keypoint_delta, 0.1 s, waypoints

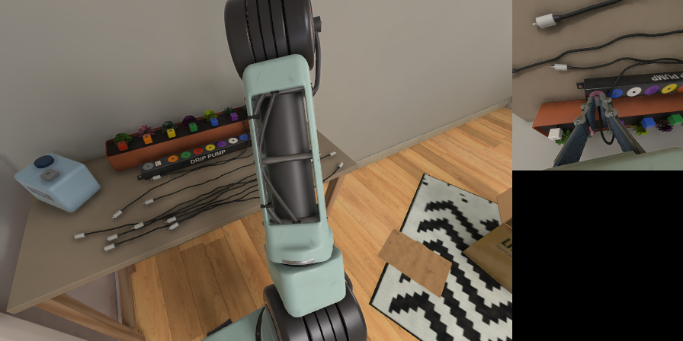R 1 500 708, -32 83 45, -78 3 -63, 11. Base. Camera 1348, 0 71 70, 100 0 0

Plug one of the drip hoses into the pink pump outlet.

R490505496509501499523500517 B500500500
